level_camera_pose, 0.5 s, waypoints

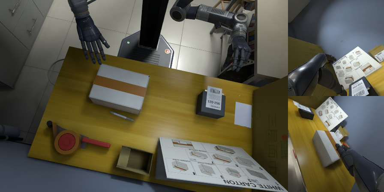R -166 715 457, 2 100 -5, 36 -6 -93, 30, tips 57 103 75, 27 143 97, 4 154 102, -17 143 99, -40 121 88. L 439 689 358, -18 55 -82, 12 84 53, 96, tips 15 11 123, 23 -104 125, 6 -105 125, -10 -40 66, -21 -39 60. Base. Camera 1645, 7 95 29, 100 -7 0
R458679364502600495536494407030t500500500i500500500m500500500r500500500l500500500 L610672340482555418512584553096t500500500i500500500m500500500r500500500l500500500 B500500500

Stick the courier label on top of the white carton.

R458679364502600495536495407030t500501500m500499500r500501498l500502498 L609676339482555418512584553057t500479502i500527501m500524500r500499500
